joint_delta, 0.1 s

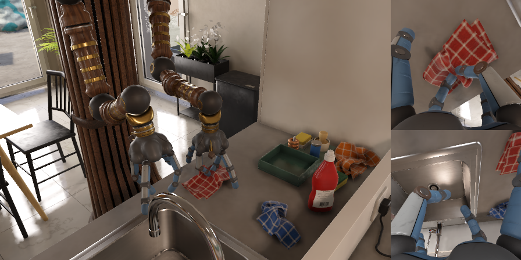R joints 9 13 12 108 2 -105 -50, 644 -423 1048, 26 -2 -97, 84 49 22, 39, tips 0 -30 179, 146 0 157, 0 29 179, -146 0 158. L joints -54 34 32 67 -18 -96 106, 640 -157 951, 0 0 -100, -13 -99 0, 0, tips 0 11 175, 118 0 176, 0 -8 173, -115 0 177. Torso joints 602. Base. Camera 1223 -991 1686, -54 69 -48, 80 60 -3

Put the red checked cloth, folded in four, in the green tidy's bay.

R500500500500500501500499t500500500i499500500m500499500r499500500 L488506516517488482492500t500488492i497500501m500516489r500500500 B500500500
